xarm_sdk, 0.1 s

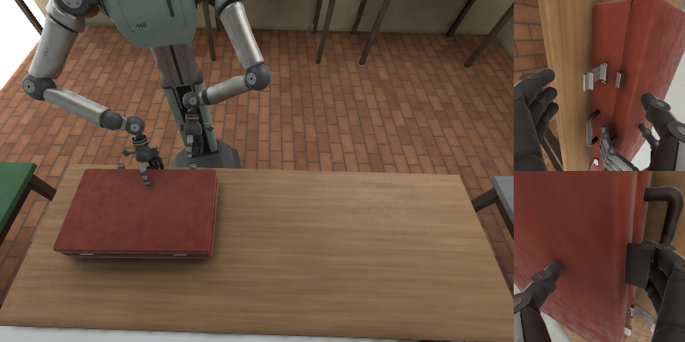R 475 -174 111, 50 1 -87, -85 22 -49, 94, tips 0 -57 145, 23 55 147, 0 55 146, -23 55 147. L 400 13 119, 69 -18 -71, 68 -18 71, 102, tips 0 61 145, 23 -59 147, 0 -59 147, -23 -60 147. Base. Camera 1129 145 1100, -50 12 -86, 22 98 1
right.set_servo_cartesian([475.1, -174.3, 110.6, -150.7, 6.6, -100.6])
right.set_gripper_position(631)
right.move_thumb(0.0, -56.7, 145.2)
right.move_index(23.0, 55.0, 146.9)
right.move_middle(0.0, 54.6, 146.5)
right.move_ring(-23.0, 55.1, 146.6)
left.set_servo_cartesian([399.5, 12.9, 118.6, 134.9, 0.0, 75.4])
left.set_gripper_position(688)
left.move_thumb(0.0, 60.7, 145.1)
left.move_index(23.0, -59.1, 146.5)
left.move_middle(0.0, -59.1, 146.5)
left.move_ring(-23.0, -59.5, 146.9)
base.move(0.0, 0.0, 0.0)

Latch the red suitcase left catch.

right.set_servo_cartesian([474.9, -174.2, 110.2, -150.7, 6.6, -100.6])
right.set_gripper_position(633)
right.move_thumb(0.0, -57.0, 145.1)
right.move_index(23.0, 55.3, 146.9)
right.move_middle(0.0, 54.9, 146.3)
right.move_ring(-23.0, 54.7, 146.2)
left.set_servo_cartesian([401.2, 13.7, 115.3, 133.8, 0.0, 75.4])
left.set_gripper_position(685)
left.move_thumb(0.0, 58.9, 145.0)
left.move_index(23.0, -57.8, 146.5)
left.move_middle(0.0, -58.6, 146.4)
left.move_ring(-23.0, -59.4, 146.9)
base.move(-0.2, 0.0, 0.0)
